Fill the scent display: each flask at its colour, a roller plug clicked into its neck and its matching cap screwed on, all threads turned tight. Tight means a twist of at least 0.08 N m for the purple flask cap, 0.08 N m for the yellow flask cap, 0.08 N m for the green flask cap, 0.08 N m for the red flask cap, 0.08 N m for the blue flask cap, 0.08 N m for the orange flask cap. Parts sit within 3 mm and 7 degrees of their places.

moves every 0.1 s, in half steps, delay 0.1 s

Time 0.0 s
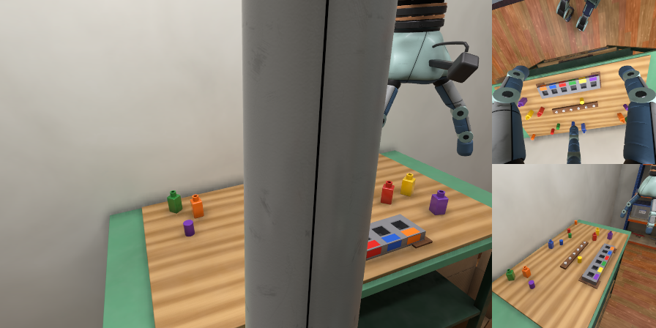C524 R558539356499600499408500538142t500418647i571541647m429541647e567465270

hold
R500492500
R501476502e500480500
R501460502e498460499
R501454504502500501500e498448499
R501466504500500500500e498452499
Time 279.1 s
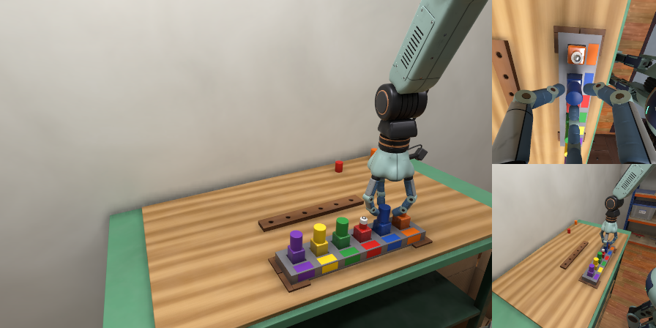C524 R580600405500600500489500401035t500475647i522512647m478513646e585467354

hold
R501500498500504500500t500506500i495498500m504498500
R501500498500510500500
R500500500500518500500t500506500i495497500m504498500
R500500500500528500500t500506500i495497500m504498500
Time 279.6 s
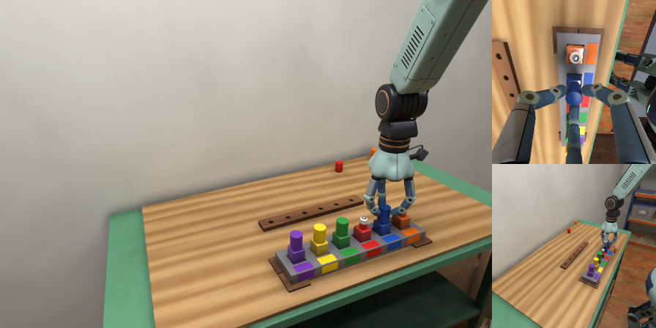C524 R581600404500600500482500402026t500480647i518511647m481511646e585467354

R500500500500548500500t500501499i495497499m504498500
R500500500502570501500t500500499i500500499m501499500
R500502500502590501500t500509496i489494494m509494495
R500502500500604500500t500518492i480489488m518489489
R500502500499612502500t500524488i472485482m525485483
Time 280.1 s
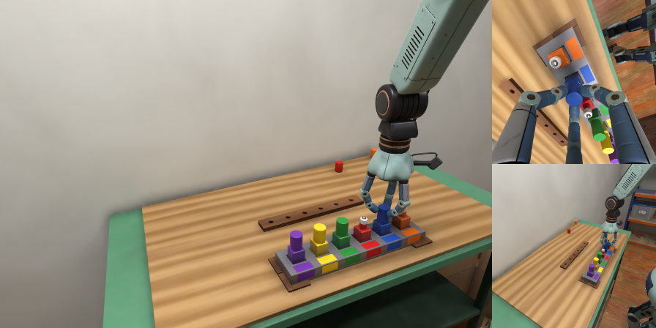C524 R581600404500600500423500437021t500482646i516509646m484510646e585467354

R500500500499612502500t500522488
R500500500500614500500i474485483m524484484
R498502499500612500500
R498500499501614502500
R500500500501614502500
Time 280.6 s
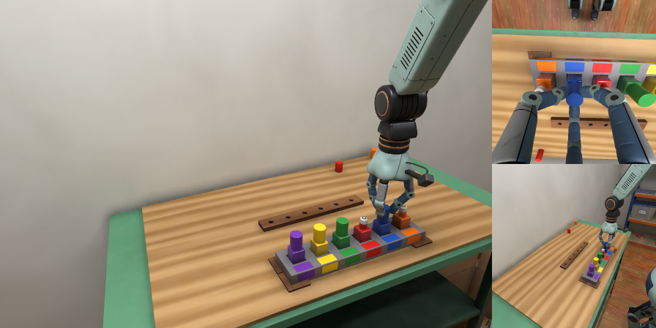C524 R581600404500600500407500536020t500484646i516509646m484510646e585467354

R500502500500612500500
R499500502500612500500
R499500502501612502500
R500500500501612502500
R500500500499612502500
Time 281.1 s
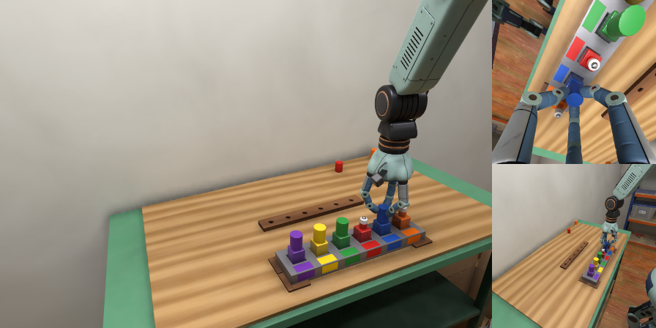C524 R581600404500600500485500599020t500484646i515509646m484510646e585467354

R500500500500612500500
R500500500502614501500
R500500500502612501500
R502500501499612502500
R500500500499614502500
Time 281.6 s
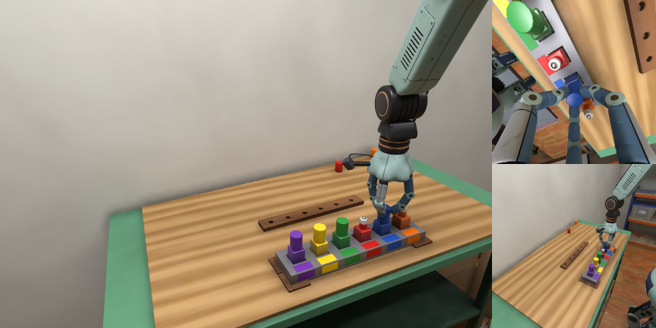C524 R581600404500600500578500562020t500484646i515509646m484510646e585467354

R500500500502614501500
R500500500502612501500
R500500500500612500500
R500500500500612500500
R500500500500612500500
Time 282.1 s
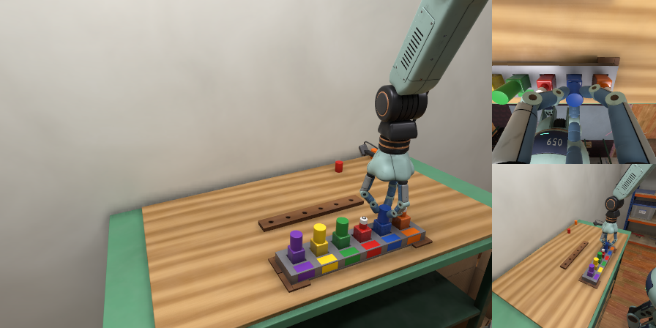C524 R581600405500600500593500463020t500484646i515509646m484510646e585467354

R500500500500614500500
R500500500502612501500
R501500498502606501500
R501500498499566502500
R500500500500524500500
